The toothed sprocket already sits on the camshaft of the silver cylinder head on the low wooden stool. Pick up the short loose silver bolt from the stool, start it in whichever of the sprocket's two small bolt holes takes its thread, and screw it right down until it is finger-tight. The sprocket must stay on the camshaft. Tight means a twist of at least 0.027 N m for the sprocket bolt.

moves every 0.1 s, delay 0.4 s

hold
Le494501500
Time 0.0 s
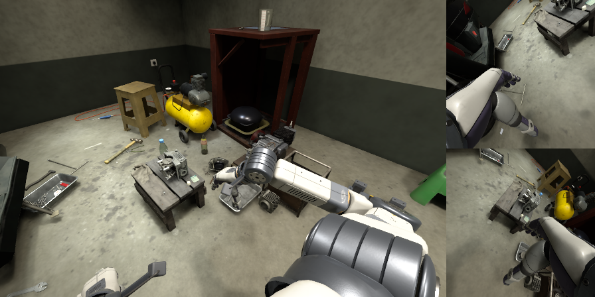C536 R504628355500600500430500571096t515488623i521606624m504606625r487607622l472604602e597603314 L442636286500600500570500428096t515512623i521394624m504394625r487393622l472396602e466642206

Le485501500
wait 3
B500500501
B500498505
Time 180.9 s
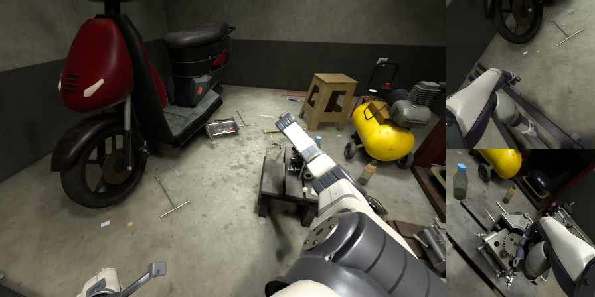C536 R594640422507600505600492506000t517535606i519554608m506545563r490542557l478541551e577598336 L441638287500600500569500427096t515512623i521394624m504394625r487393622l472396602e459644207

R501501501496448498500t500496500i500503499m500500499r500500499l500500499e540502465
R501500502496445498500t500496501i500503500
R501499502497446497500t500497500
R500499502498452497500
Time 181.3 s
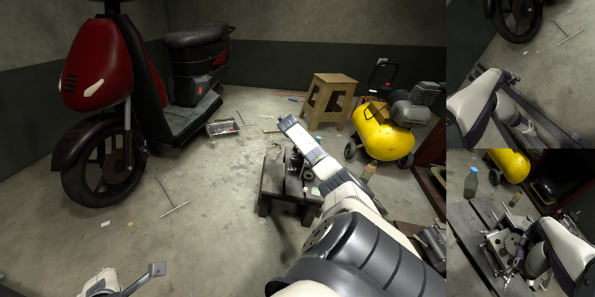C536 R595640423507600505596492525000t517535606i519555608m506544564r490542558l478541552e581598333 L441638287500600500569500427096t515512623i521394624m504394625r487393622l472396602e459644207

R501500501499469498500
R501499501500488500500t500502500i499503500m500499504r500498503l501498502
Rm500500506r500499506l501499502
Rm500500506l501499506
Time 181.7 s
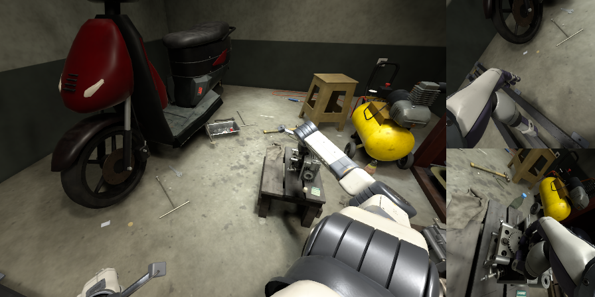C536 R595640423508600504553492584005t518531606i519558608m506544563r490542557l478541551e595598320 L441638287500600500569500427096t515512623i521394624m504394625r487393622l472396602e459644207

Rt500501501i500499500m500500508r500500507l501499505
Rt500504501i501495500l501499506
R500501500t500500501
Rt500499500i501495500
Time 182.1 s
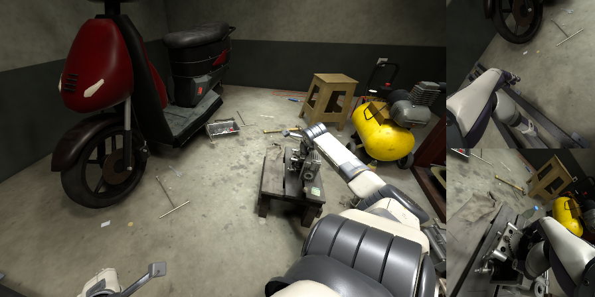C536 R595640424507600505537493593005t518532606i518561608m506544568r490540561l478540553e598597317 L441638287500600500569500427096t515512623i521394624m504394625r487393622l472396602e459644207

R500501500i500495500
Ri500495500
Rt500502499i500499499m500500499r500500499l500500499
Rt501505498i501497497m500500497r500500497l500500498
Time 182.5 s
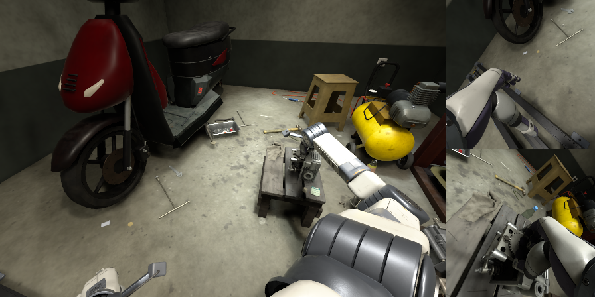C536 R595640424507600505537492593002t517533607i519557608m507544574r490540566l479539560e598597316 L441638287500600500569500427096t515512623i521394624m504394625r487393622l472396602e459644207

Rt501507497i501495496l500500497
R500500499501512501500m500500497r500500497
R500500499502532502500t500504499i500496498m500500497r500500497l501501497
R499501499503547502500t500502500i500497499m500500497r500500497
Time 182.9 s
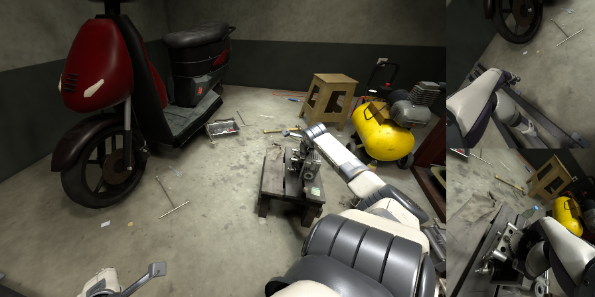C536 R595640424507600505537492592001t517532607i519554609m507544574r490540566l479539560e598597317 L441638287500600500569500427096t515512623i521394624m504394625r487393622l472396602e459644207

R500501498503555502500m500500497r500500497l500501498
R500500498504556502500t501503499i501496498m500500497r500501497l500500498
R499500499504554502500m500500497l500501498
R498500499502540502500t501504498i501495498m500500497r500501498l500501498
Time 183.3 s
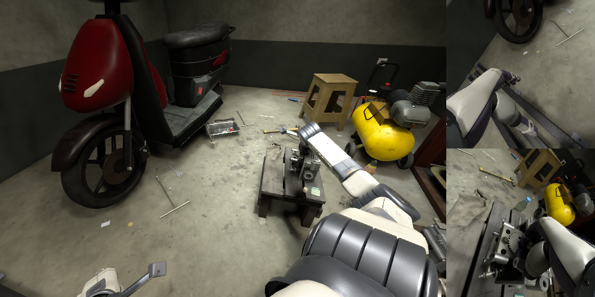C536 R595640423507600505561492579000t517535606i519554608m507544570r490540562l479540556e596598318 L440638287500600500569500427096t515512623i521394624m504394625r487393622l472396602e459644207

R499500500501520501500t501505497i501495497m500500497r500501498l500501498
Rt501506497i501494496m500501498r500501498
Rm500501498l500501499
R500500500i501493497r499501499
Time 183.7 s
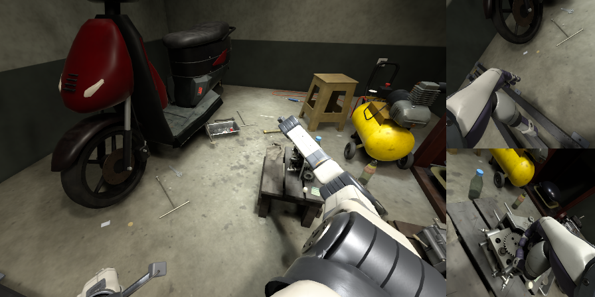C536 R595640423507600505597492524000t518534606i519554608m507544567r490541559l479540553e581600331 L441638287500600500569500427096t515512623i521394624m504394625r487393622l472396602e459644207

R500500500499495500500t500503499i501496498r500501499
R501500501498478499500t500501500i500499500m500500501r501500500l500499500e525498485
R501501501497460498500t500499500i500501500r500499501
R501501501497448497500t500496500i500503500
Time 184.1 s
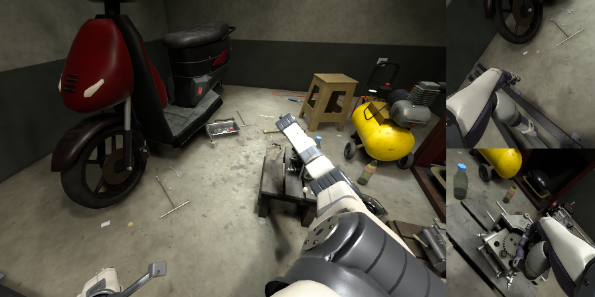C536 R594640422507600505600493506000t518535606i519554608m507545563r490542557l478542551e576600335 L441638287500600500569500427096t515512623i521394624m504394625r487393622l472396602e459644207

R501501501496445497500t500496500i500504499
R500500502496445497500
R500499502497451498500
R501499501499470499500t500498500
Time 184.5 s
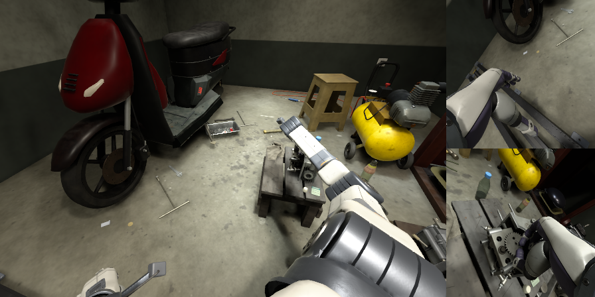C536 R595640423507600505590492542001t518534606i519555608m507545564r490542557l478541551e585599330 L441638287500600500569500427096t515512623i521394624m504394625r487393622l472396602e459644207

hold
Rt500502500i500502500m500499504r500500502l500500502
R500500500i499502500m500500506r500499504l501499503
Rt500501501i500500501m499499509r500499508l501498507
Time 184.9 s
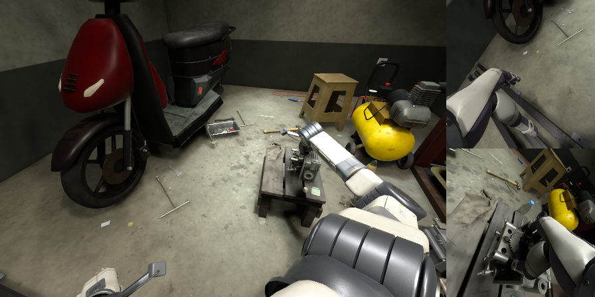C536 R595640423507600504541493591006t518531606i519559607m507545564r490542557l478541551e598596318 L441638287500600500569500427096t515512623i521394624m504394625r487393622l472396602e459644207

Rt500505500i500496500r500499507l501498506
hold
Rt500503500i501495500l500500502
Rt500498500i501495500m500500501
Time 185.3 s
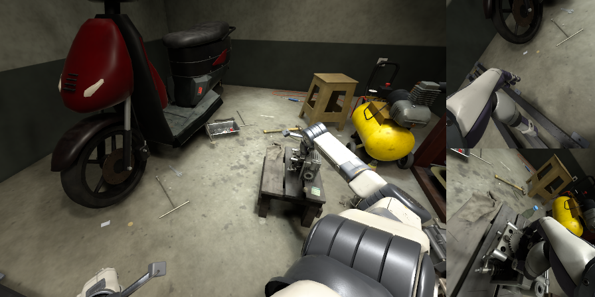C536 R595640423507600505537493592005t518532606i518560607m507544567r490541559l478541553e599596316 L441638287500600500569500427096t515512623i521394624m504394625r487393622l472396602e459644207

Ri500495500
Rt500502499i500499499
Rt500506497i500498497m500500498r500500498l501501498
Rt500504498m500500497r500500497
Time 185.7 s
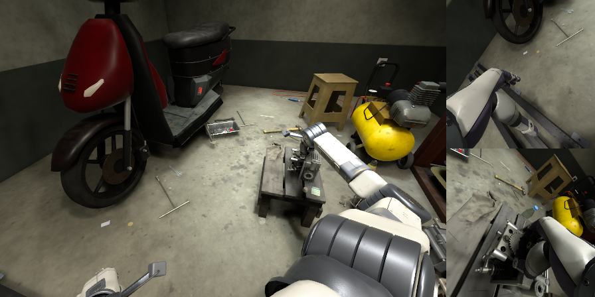C536 R595640423507600505537492592001t518534607i519556608m506543574r490540566l479539559e599596316 L441638287500600500569500427096t515512623i521394624m504394625r487393622l472396602e459644207

R500501499501512501500t500503499i500497499m500500497l501500497
R500501499502531502500m500500497r500500497l500500498
R499501499503547502500m500500497r500500497l500500498
R500501499503555502500i501496498m500500497r500500497l500500498
R500501498504555502500t501504499m500500497r500500497l500501498
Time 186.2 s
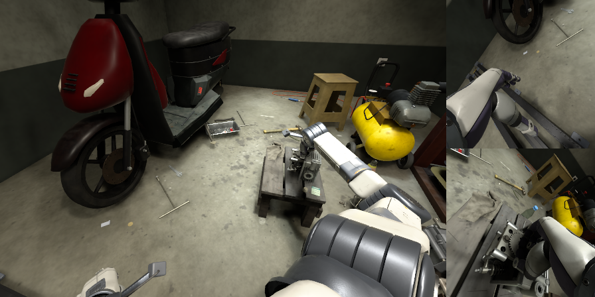C536 R595640423507600505538493592000t517535606i519555607m506543572r490540565l479540558e599596316 L441638287500600500569500427096t515512623i521394624m504394625r487393622l472396602e459644207

R499501498504553502500t501504498i501496497m500500497l500501498
R499500499502540502500t501505498i501495498m500500497r500501497l500501498
R499500500500520501500t501506497i501495497m500500497l500501498
R500500500500505500500m500501498l500501498
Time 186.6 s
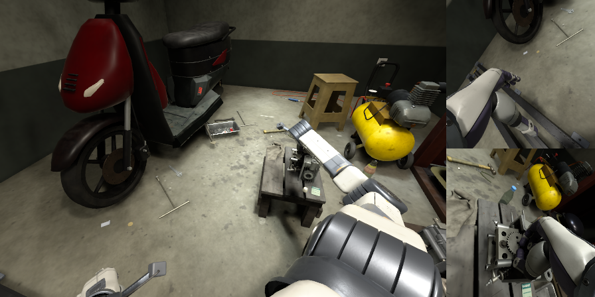C536 R595640423507600505581492558000t517535606i519554608m506543569r490540561l479540555e591599325 L441638287500600500569500427096t515512623i521394624m504394625r487393622l472396602e459644207

Rt501505498m500501498r500501498l500501498
Rt501503499i500496498r500501499l500500499
R500500501499495500500t501502500i500498499m500500501
R500500501498478499500t500501500i500499500m500500501r500500501l500500501e524498485
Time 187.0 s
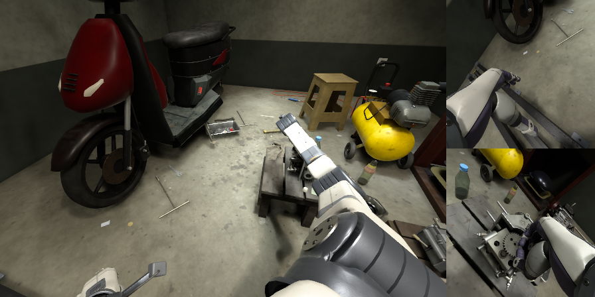C536 R595640422507600505600493507000t517535606i519554608m506543565r490541558l478541553e577599335 L441638287500600500569500427096t515512623i521394624m504394625r487393622l472396602e459643207

R501500501497460498500t500499500i501501500r500499501
R501501501497450497500t500497500i500503500
R500501501496446497500t500496500i500504500
R500500502496446498500
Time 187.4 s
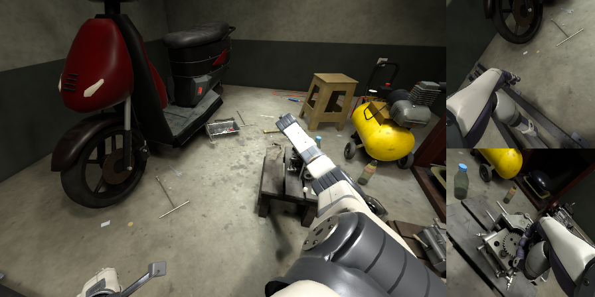C536 R594640422507600505599493509000t517535606i519554608m506544563r490542557l478541551e577599335 L441638287500600500569500427096t515512623i521394624m504394625r487393622l472396602e459644207

R500499502497452498500
R501499501499469499500
R500499500500487500500i500501500
R500500500t500502500i499502500m500499505r500500503l500500501
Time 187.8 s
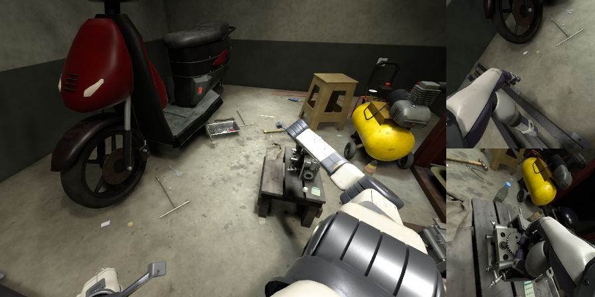C536 R595640423508600505581491558002t518533606i519557608m506544564r490541558l478542552e593597323 L441638287500600500569500427096t515512623i521394624m504394625r487393622l472396602e459644207

Rm500500506r500499504l501498505
R501501500500500500500m500500506l501499503
Rm500500505l500499502
R500500500i500500499m500500502r500500502l500500502
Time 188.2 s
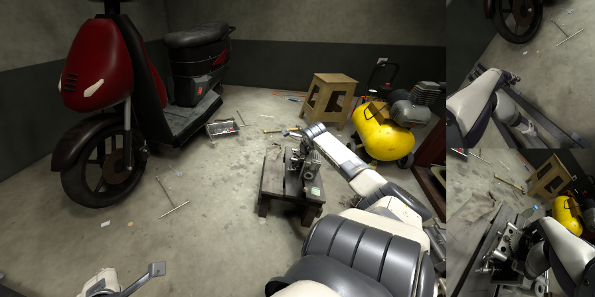C536 R595640423507600505538493592006t518531606i519559608m506544564r490541558l478542552e599596317 L440638287500600500569500427096t515512623i521394624m504394625r487393622l472396602e459644207

Rt500505500i501494499m500500503r500500505l501499504
hold
Rt500499500
Ri500495500
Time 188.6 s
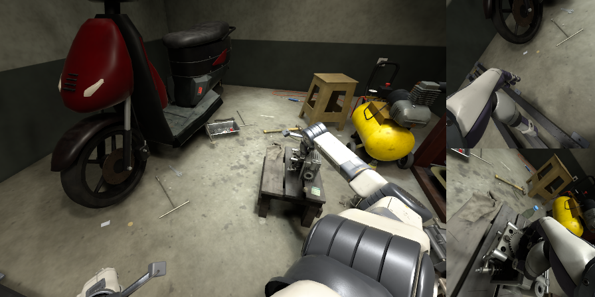C536 R595640423507600505537493593005t518532606i518561608m506544571r490540561l478540556e599596317 L441638287500600500569500427096t515512623i521394624m504394625r487393622l472396602e459644207

Rt501500499i500499500
Rt500504498i500498498m500500498r500501498l500500499
Rm500500497r500500497l500500497
Rt500503499i500498499m500500497
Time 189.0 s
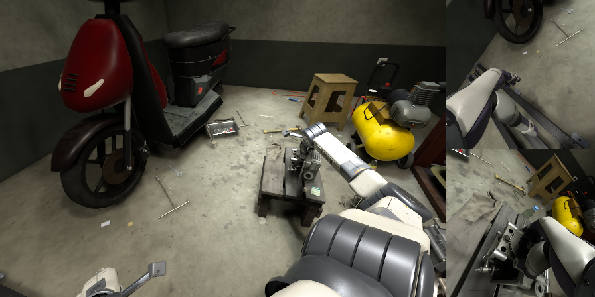C536 R595640423507600505537493593001t517533607i519556608m506544574r490540566l479539560e599596317 L441638287500600500569500427096t515512623i521394624m504394625r487393622l472396602e459644207

R500501500501511500500m500500497r500500497l500500497
R500501499502530502500m500500497r500500497
R500501499503545503500i500497499m500500497l500501498e480502522
R500501499503552503500t501503499i501496498m500500497r499501498l500501498
R500500499503553502500t501504499i501495498m500500497r499501498l500501498
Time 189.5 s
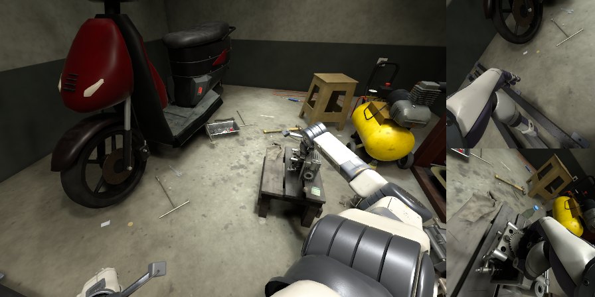C536 R595640423507600505537493592000t517534606i519555607m506544571r491540564l479539557e599596317 L441638287500600500569500427096t515512623i521394624m504394625r487393622l472396602e459644207

R499500499504553502500t501504498m500500497r500501497l500501498
R498500499503543501500t501505498i501495497m500500497l500501498
R498500499501524500500m500501498r500501498l500501498
R499500499500508500500t500506498i501494497m500501498
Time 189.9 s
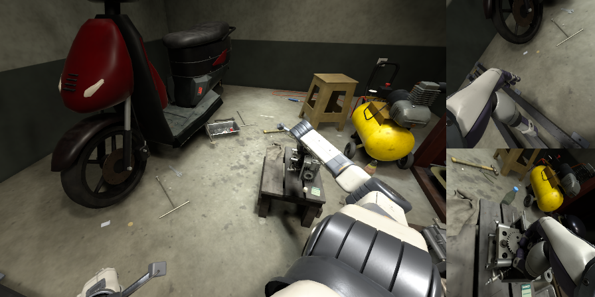C536 R595640423506600505579492561000t517535606i519555608m506544568r490540561l479540555e592597324 L441638287500600500569500427096t515512623i521394624m504394625r487393622l472396602e459643207

Rt500505498i501495497r499501499
R500500500t500503499i500496498r500501499
R500500500499498500500t500502500i500497499m500500501r500501500
R501500501498482499500t500501500i500499500r500500501
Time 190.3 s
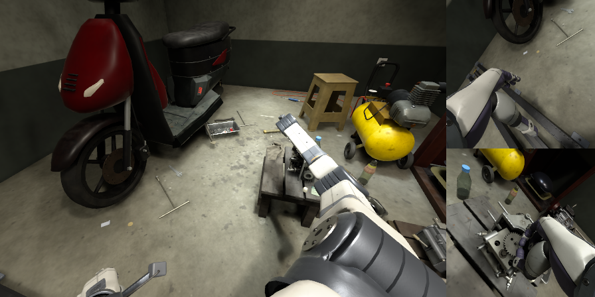C536 R594640422507600505599492508000t518535606i519554608m506544564r490541558l478541552e578598335 L441638287500600500569500427096t515512623i521394624m504394625r487393622l472396602e459644207

R501501501497463498500t500499500i500501500m500500501r500499500
R501501501497449498500t500497500i500503500m500500499e542504464
R501501501496445498500t500496500i500504500m500500499
R501500501497446498500t500497500
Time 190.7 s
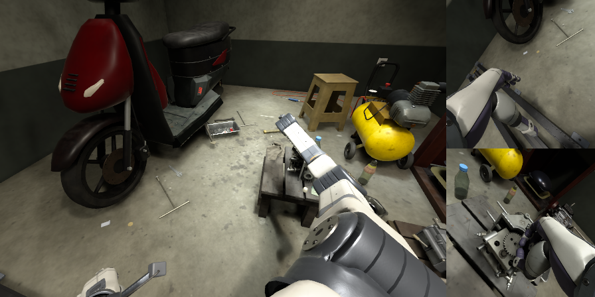C536 R594640423507600505599492509000t517535606i519555608m506545563r490542557l478542551e578598335 L441638287500600500569500427096t515512623i521394624m504394625r487393622l472396602e459644207

R501499502497450497500
R501499502499466498500t500499500
R501499501500485499500
R500500500t500502500i500502499m500499505r500500503l501498502
